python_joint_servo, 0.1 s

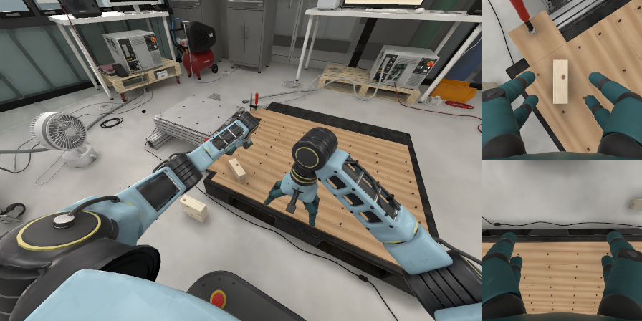R joints 61 6 -61 96 61 -115 -14, 410 28 302, 0 0 -100, 0 100 0, 112, tips 19 -66 131, 19 66 131, -19 66 131, -19 -66 131. L joints 55 21 -38 52 16 -83 160, 664 348 203, 29 37 -88, 83 -56 3, 67, tips 19 42 131, 19 -42 131, -19 -42 131, -19 42 131. Torso joints 175. Camera 124 39 740, 62 33 -71, 47 -88 0
right.servo_j([1.073, 0.100, -1.073, 1.676, 1.070, -2.011, -0.238])
right.gripper.move(0.112)
right.move_thumb(0.019, -0.066, 0.131)
right.move_index(0.019, 0.066, 0.131)
right.move_middle(-0.019, 0.066, 0.131)
right.move_ring(-0.019, -0.066, 0.131)
left.servo_j([0.964, 0.366, -0.659, 0.905, 0.284, -1.447, 2.792])
left.gripper.move(0.067)
left.move_thumb(0.019, 0.042, 0.131)
left.move_index(0.019, -0.042, 0.131)
left.move_middle(-0.019, -0.042, 0.131)
left.move_ring(-0.019, 0.042, 0.131)
torso.move(0.175)

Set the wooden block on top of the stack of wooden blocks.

right.servo_j([1.068, 0.103, -1.077, 1.677, 1.067, -2.006, -0.239])
left.servo_j([0.962, 0.366, -0.665, 0.900, 0.286, -1.438, 2.796])
left.move_thumb(0.019, 0.043, 0.131)
torso.move(0.170)
